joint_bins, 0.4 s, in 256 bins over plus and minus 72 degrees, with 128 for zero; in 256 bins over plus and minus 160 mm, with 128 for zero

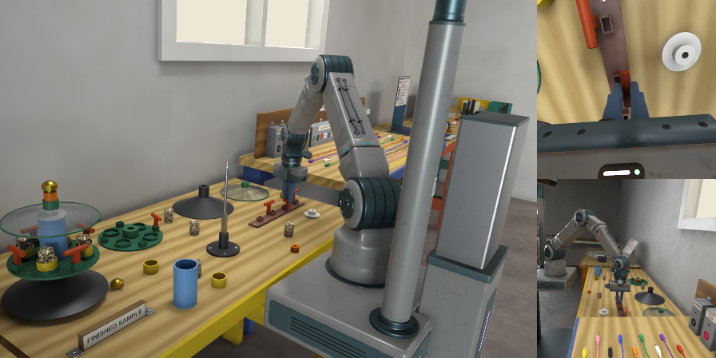R joints 38 45 -1 90 1 45 52, 506 -357 53, 0 -1 -100, -100 1 -1, 10. Torso joints 460. Base. Camera -296 884 570, 56 -78 -29, -80 -60 7

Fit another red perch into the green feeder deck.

126 122 128 128 128 134 129 0 128 128 128 128
